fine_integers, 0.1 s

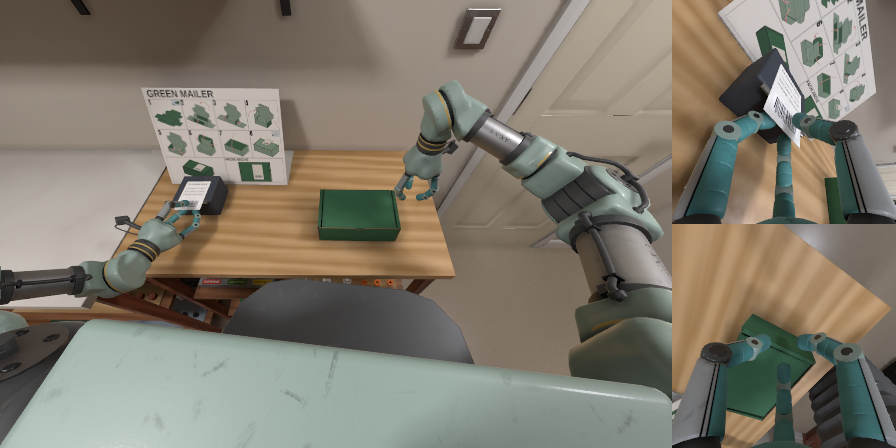R 533 -153 984, -1 0 -100, -100 -10 1, 35, tips 0 -26 147, 22 13 146, -22 13 147. L 447 492 924, 97 -6 -24, 24 -1 97, 22, tips 0 19 147, 16 -9 147, -16 -9 147. Base. Head 6 56. Camera 95 10 1458, 55 6 -84, 11 -99 0
53322,-15330,98392,23201,-21079,-66,3520,0,-2572,14671,2191,1264,14650,-2236,1286,14659,44707,49201,92385,14123,13426,10409,2193,0,1919,14678,1623,-934,14656,-1647,-941,14668,0,0,0,1082,9860

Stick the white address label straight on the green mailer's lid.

53325,-15344,98390,23202,-21085,-71,3551,0,-2593,14677,2261,1346,14704,-2270,1300,14670,44746,49146,92391,14122,13426,10407,2071,0,1729,14682,1486,-838,14661,-1511,-846,14674,-14,7,1,1081,9854
